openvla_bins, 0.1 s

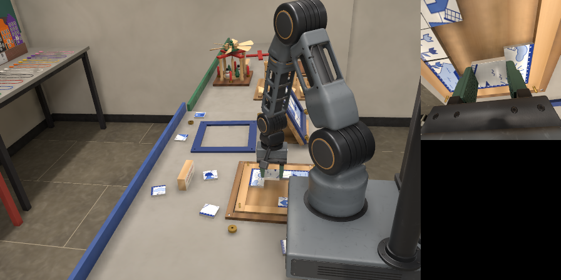R 205 106 1211, 9 86 50, -98 -3 21, 49. Base. Camera 775, -9 -86 -50

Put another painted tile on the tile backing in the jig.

129 133 130 128 128 128 115 128 128 128
